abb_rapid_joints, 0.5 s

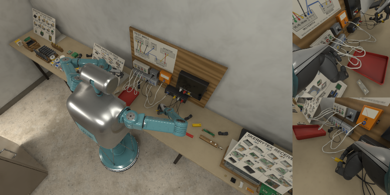R joints 96 67 -138 107 -35 10 137, 381 -255 79, -22 37 -90, 86 50 0, 0, tips 18 35 106, 19 56 108, 7 45 63. L joints 64 71 -76 123 73 -44 27, 407 207 183, -14 -22 -96, -86 51 1, 10, tips 17 -29 107, 18 -65 108, 6 -43 74. Torso joints 366. Base. Camera -264 -565 1418, 44 30 -84, 57 -82 1
T_ROB_R: MoveAbsJ [96.3,67.5,-137.6,107.0,-34.5,10.2,136.5], vmax, fine, tool0;
T_ROB_R: g_MoveTo 0.0;
T_ROB_R: Set_thumb [17.9,35.3,106.0];
T_ROB_R: Set_index [19.4,55.7,107.9];
T_ROB_R: Set_middle [6.8,44.8,62.6];
T_ROB_L: MoveAbsJ [64.5,71.0,-75.7,123.2,72.6,-43.9,26.8], vmax, fine, tool0;
T_ROB_L: g_MoveTo 10.1;
T_ROB_L: Set_thumb [17.5,-29.1,106.5];
T_ROB_L: Set_index [17.5,-65.2,108.1];
T_ROB_L: Set_middle [6.5,-43.2,74.2];
Set_torso [365.8];
Set_base [0.0,0.0,0.0];

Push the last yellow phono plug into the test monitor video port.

T_ROB_R: MoveAbsJ [104.2,66.3,-148.0,111.8,-31.9,-1.7,142.3], vmax, fine, tool0;
T_ROB_R: g_MoveTo 0.6;
T_ROB_R: Set_thumb [19.0,42.5,101.8];
T_ROB_R: Set_index [20.6,47.7,102.8];
T_ROB_R: Set_middle [6.8,45.8,61.8];
T_ROB_L: g_MoveTo 10.0;
T_ROB_L: Set_thumb [17.5,-28.5,106.8];
T_ROB_L: Set_index [17.2,-65.9,108.0];
T_ROB_L: Set_middle [6.5,-43.4,73.7];
Set_base [0.0,-0.1,0.0];
